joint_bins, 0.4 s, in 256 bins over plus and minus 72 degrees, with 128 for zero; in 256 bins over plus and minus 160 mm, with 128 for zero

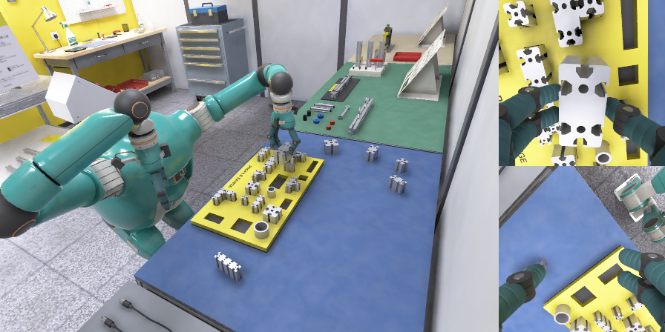R joints 156 89 -74 122 -48 108 112, 356 -218 211, 0 1 -100, -79 62 0, 67, tips 0 -43 146, 12 41 147, -12 41 147. L joints 140 83 -79 110 -67 99 47, 479 230 121, 0 1 -100, 98 -21 0, 35, tips 0 27 145, 12 -25 146, -12 -25 146. Torso joints 257. Base. Camera 882 -592 655, -47 69 -55, 86 50 -11

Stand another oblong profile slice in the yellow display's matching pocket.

128 128 128 128 128 128 128 137 128 128 128 128 128 128 128 128 128 123 114 125 131 123 118 160 41 128 128 128 128 128 128 128 128 128 128 128 128 128
